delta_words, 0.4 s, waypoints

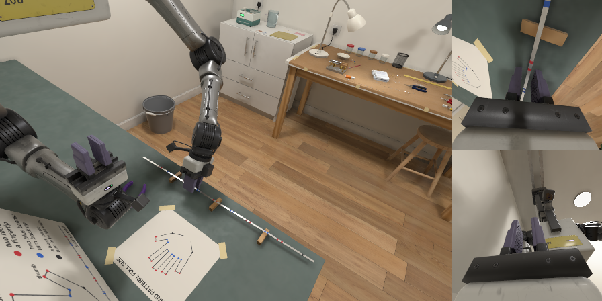R -219 314 347, 0 -100 0, 58 0 81, 20. L -52 613 538, -21 93 -31, 52 37 77, 20. Camera 632, 6 65 76, 100 -9 0

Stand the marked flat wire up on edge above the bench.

R right 0 L down 1 close 20
